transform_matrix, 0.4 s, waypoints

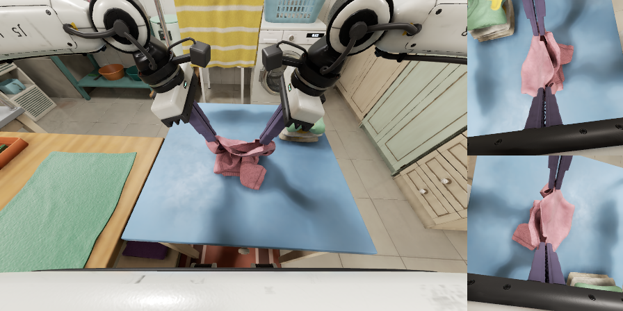R 434 -84 931, 14 26 -95, 99 -6 13, 3. L 443 62 933, 11 -33 -94, -99 2 -13, 3. Base. Head 0 52. Camera 145 0 1228, 61 0 -79, 0 -100 0
right matrix: 0.021 0.991 0.136 0.434 0.963 -0.057 0.264 -0.084 0.269 0.125 -0.955 0.931; gripper: 0.003
left matrix: -0.065 -0.991 0.113 0.443 -0.944 0.025 -0.330 0.062 0.324 -0.128 -0.937 0.933; gripper: 0.003
base: 0.000 0.000 0.000
head: 0.001 0.909

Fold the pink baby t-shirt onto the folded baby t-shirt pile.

right matrix: 0.017 0.987 0.160 0.466 0.975 -0.051 0.215 -0.095 0.220 0.152 -0.964 0.952; gripper: 0.000
left matrix: -0.065 -0.988 0.138 0.475 -0.949 0.019 -0.315 0.062 0.309 -0.152 -0.939 0.953; gripper: 0.000
